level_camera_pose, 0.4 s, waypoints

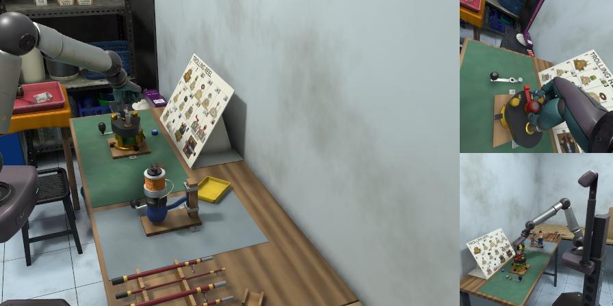R -345 649 1473, -1 100 1, 23 -1 97, 17, tips 14 24 124, 16 67 126, 7 44 70, -10 42 62, -22 41 55. Base. Camera 794, 1 48 88, 100 -3 0
R414662618499600501523499597017t500500500i500500500m500500500r500500500l500500500 B500500500

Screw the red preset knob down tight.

R414662618499600501523499597003t487511500i514490499m500500499r500500499 B500501500
